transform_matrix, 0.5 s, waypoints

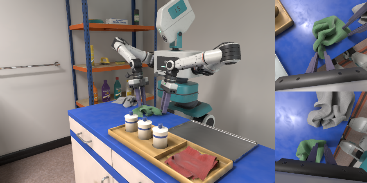R 365 6 24, -2 21 -98, -100 -9 0, 26. L 335 161 23, 18 -8 -98, -41 -91 0, 25. Base. Camera 1114 934 404, -59 -77 -24, -79 61 -1
right matrix: 0.090 -0.996 -0.024 0.365 -0.973 -0.093 0.211 0.006 -0.212 0.004 -0.977 0.024; gripper: 0.026
left matrix: 0.895 -0.407 0.185 0.335 -0.398 -0.913 -0.083 0.161 0.202 0.000 -0.979 0.023; gripper: 0.025
base: 0.000 0.000 0.000

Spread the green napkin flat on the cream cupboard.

right matrix: 0.086 -0.996 -0.022 0.366 -0.973 -0.088 0.211 0.008 -0.213 0.003 -0.977 0.016
left matrix: 0.889 -0.418 0.186 0.337 -0.409 -0.909 -0.086 0.159 0.205 0.000 -0.979 0.017; gripper: 0.026
